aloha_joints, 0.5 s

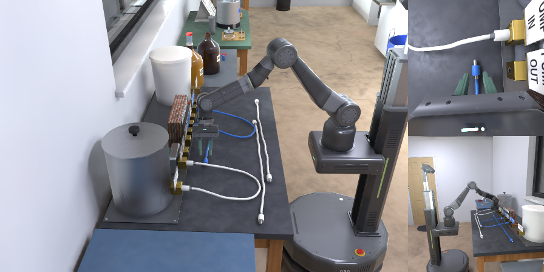R joints -15 53 60 22 63 -84, 674 180 50, 0 34 -94, 100 1 0, 31. Torso joints 368. Base. Camera 562 1605 1020, 7 -85 -53, -100 -6 -3
[-0.265, 0.923, 1.041, 0.378, 1.108, -1.471, 0.28, 0.368, 0.000, 0.000, 0.000]

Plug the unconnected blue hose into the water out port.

[-0.272, 0.946, 1.051, 0.384, 1.072, -1.467, 0.28, 0.367, 0.000, 0.000, 0.000]
